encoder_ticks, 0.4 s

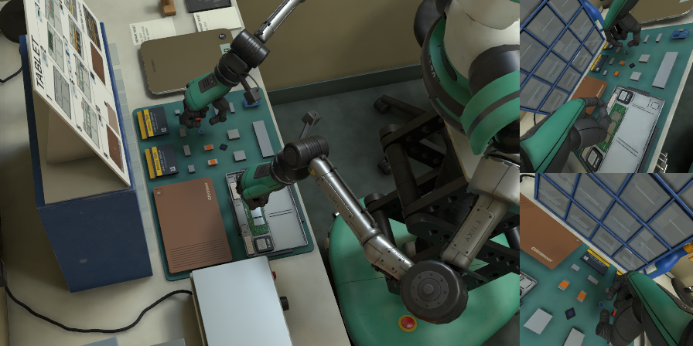R joints 49 47 -59 106 31 -66 50, 540 -158 34, -1 0 -100, 100 9 -1, 8, tips 17 31 107, 18 64 108, 6 43 74, -10 40 66, -21 39 60. L joints 57 44 -69 118 41 -75 43, 440 66 53, -15 7 -99, -89 42 17, 0, tips 32 -78 94, 29 -110 121, 5 -41 64, -10 -38 59, -22 -37 55. Torso joints 227. Base. Camera 604 914 1370, -10 -57 -82, -99 15 1
2610,2580,1381,3252,2397,1301,2621,8,17,31,107,18,64,108,6,43,74,-10,40,66,-21,39,60,2694,2543,1266,3386,2520,1199,2541,0,32,-78,94,29,-110,121,5,-41,64,-10,-38,59,-22,-37,55,227,0,0,2048

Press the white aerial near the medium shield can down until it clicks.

2595,2663,1418,3202,2485,1394,2526,8,17,30,106,17,63,108,6,43,74,-10,40,65,-21,39,59,2687,2530,1260,3373,2495,1212,2550,0,32,-78,94,29,-110,121,5,-41,64,-10,-37,59,-21,-37,55,227,0,0,2048
